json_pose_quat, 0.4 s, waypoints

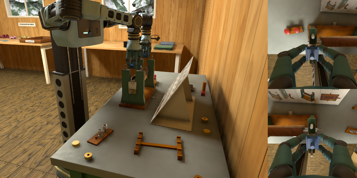R 457 -41 244, 0 1 -100, 26 -97 -1, 27, tips 18 -21 130, 19 22 131, -19 22 131, -19 -21 130. L 378 252 243, 0 0 -100, 25 -97 0, 27, tips 18 21 130, 19 -22 130, -19 -22 130, -19 21 130. Base. Camera 957 -882 481, -48 80 -36, 86 51 1
{"right": {"position": [0.457, -0.041, 0.244], "rotation": [0.003, -0.992, -0.129, 0.002], "gripper": 0.027, "thumb": [0.018, -0.021, 0.130], "index": [0.019, 0.022, 0.131], "middle": [-0.019, 0.022, 0.131], "ring": [-0.019, -0.021, 0.130]}, "left": {"position": [0.378, 0.252, 0.243], "rotation": [0.000, -0.992, -0.124, 0.002], "gripper": 0.027, "thumb": [0.018, 0.021, 0.130], "index": [0.019, -0.022, 0.130], "middle": [-0.019, -0.022, 0.130], "ring": [-0.019, 0.021, 0.130]}, "base": [0.000, 0.000, 0.000]}

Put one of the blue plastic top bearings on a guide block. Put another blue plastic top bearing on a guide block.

{"right": {"position": [0.455, -0.041, 0.225], "rotation": [0.003, -0.992, -0.125, 0.002], "gripper": 0.012, "thumb": [0.018, -0.005, 0.124], "index": [0.019, -0.005, 0.119], "middle": [-0.019, -0.005, 0.119], "ring": [-0.019, 0.003, 0.120]}, "left": {"position": [0.380, 0.251, 0.225], "gripper": 0.012, "thumb": [0.018, 0.002, 0.122], "index": [0.019, 0.010, 0.115], "middle": [-0.019, 0.010, 0.114], "ring": [-0.019, -0.010, 0.115]}}
